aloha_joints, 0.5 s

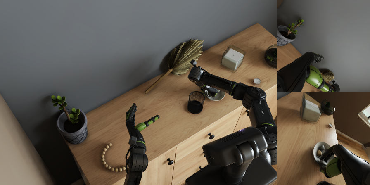R joints 65 38 -69 69 49 -111 137, 527 -367 834, 3 8 -100, -39 -92 -9, 10, tips 16 36 122, 23 60 124, 6 61 124, -10 40 61, -21 40 55. L joints 25 26 -11 144 33 -68 116, 440 82 1163, 37 -93 3, -91 -36 18, 96, tips 15 12 123, 21 -106 124, 4 -106 125, -13 -107 122, -28 -104 102. Torso joints 410. Camera -197 469 2373, 50 -28 -82, -53 -85 -3
[0.432, 0.455, -0.192, 2.514, 0.579, -1.193, 2.023, 1.00, 0.015, 0.012, 0.123, 0.021, -0.106, 0.124, 0.004, -0.106, 0.125, -0.013, -0.107, 0.122, -0.028, -0.104, 0.102, 1.126, 0.666, -1.213, 1.206, 0.855, -1.940, 2.396, 0.10, 0.016, 0.036, 0.122, 0.023, 0.060, 0.124, 0.006, 0.061, 0.124, -0.010, 0.040, 0.061, -0.021, 0.040, 0.055, 0.410]

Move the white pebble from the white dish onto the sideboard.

[0.432, 0.455, -0.192, 2.514, 0.579, -1.193, 2.023, 1.00, 0.015, 0.012, 0.123, 0.021, -0.106, 0.124, 0.004, -0.106, 0.125, -0.013, -0.107, 0.122, -0.028, -0.104, 0.102, 1.130, 0.670, -1.210, 1.212, 0.857, -1.947, 2.394, 0.00, 0.016, 0.039, 0.122, 0.023, 0.057, 0.124, 0.006, 0.058, 0.124, -0.010, 0.042, 0.056, -0.021, 0.041, 0.052, 0.410]
